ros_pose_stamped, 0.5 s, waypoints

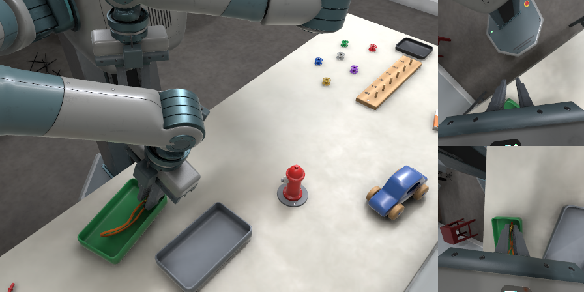R 460 -234 810, -35 -13 -93, 92 11 -37, 11. L 309 -147 891, -6 -9 -99, 42 90 -11, 27. Camera 917 -412 1429, -55 43 -72, 64 77 -4
right_pose: {position: {x: 0.4600, y: -0.2337, z: 0.8096}, orientation: {x: -0.645, y: -0.740, z: 0.169, w: 0.091}}
right_gripper: {position: 0.0112}
left_pose: {position: {x: 0.3087, y: -0.1472, z: 0.8911}, orientation: {x: -0.216, y: -0.975, z: 0.051, w: 0.017}}
left_gripper: {position: 0.0266}

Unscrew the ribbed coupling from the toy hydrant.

right_pose: {position: {x: 0.4603, y: -0.2338, z: 0.8097}, orientation: {x: -0.644, y: -0.740, z: 0.169, w: 0.090}}
right_gripper: {position: 0.0004}
left_pose: {position: {x: 0.3086, y: -0.1473, z: 0.8911}, orientation: {x: -0.216, y: -0.975, z: 0.051, w: 0.017}}
